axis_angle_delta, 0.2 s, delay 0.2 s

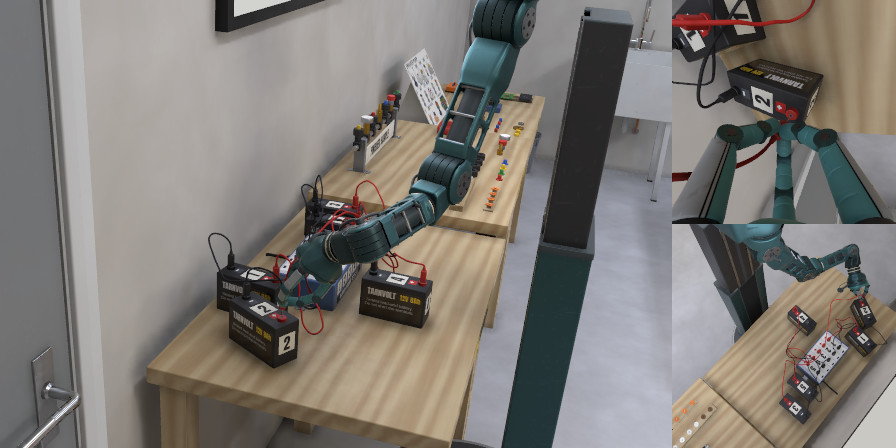R 387 352 143, 52 4 -85, -54 78 -30, 4, tips 0 -14 152, 2 1 149, -12 7 152. Base. Camera -56 1632 888, 25 -89 -39, -95 -30 6

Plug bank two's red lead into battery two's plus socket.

position: 0.0 -0.1 -1.1; rotation: -0.21 0.97 -0.11 0.2; gripper: 0.0; thumb: 0.0 0.8 -0.4; index: -0.5 -0.3 -0.3; middle: 1.1 -0.6 -0.6
base: 0.0 0.0 0.0
